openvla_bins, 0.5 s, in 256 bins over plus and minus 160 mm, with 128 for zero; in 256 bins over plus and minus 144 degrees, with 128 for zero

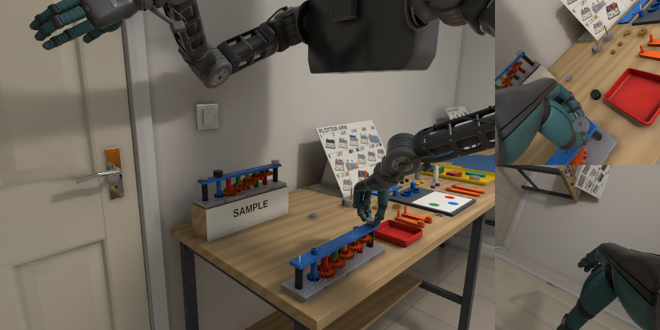R -324 -229 627, -86 40 32, -16 37 -91, 96, tips 15 -12 123, 21 106 124, 4 106 125, -13 107 122. L 329 141 917, 2 97 23, 35 21 -91, 24, tips 15 -27 124, 24 -66 126, 7 -65 126, -10 -40 66. Base. Camera 451, -2 -97 -23

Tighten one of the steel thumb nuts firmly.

128 128 128 128 128 128 255 128 128 128 128 128 128 128 128 128 128 128 128 129 129 129 129 168 138 15 128 118 125 127 130 127 128 130 126 128 128 126 128 128 128
